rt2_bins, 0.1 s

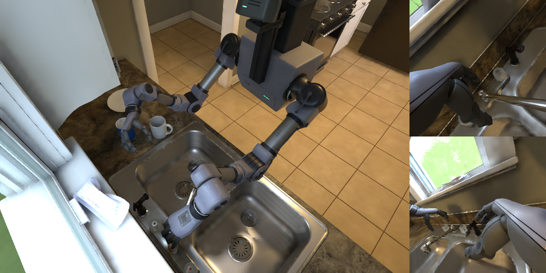R 621 -97 195, -11 87 -49, 98 19 11, 65, tips 15 7 125, 24 87 126, 5 87 125, -14 88 121, -37 88 109. L 668 257 142, 0 0 -100, -97 24 0, 80, tips 15 1 124, 25 -94 125, 5 -94 125, -15 -95 122, -38 -94 107. Base. Camera 763 496 950, -38 -49 -78, -80 60 1

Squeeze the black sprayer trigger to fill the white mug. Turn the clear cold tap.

0 141 139 123 128 126 126 80 128 128 128 128 128 128 128 128 128 128 128 128 128 128 128 129 127 128 128 128 128 42 128 128 128 128 128 128 128 128 128 128 128 128 128 128 128 128 128 128
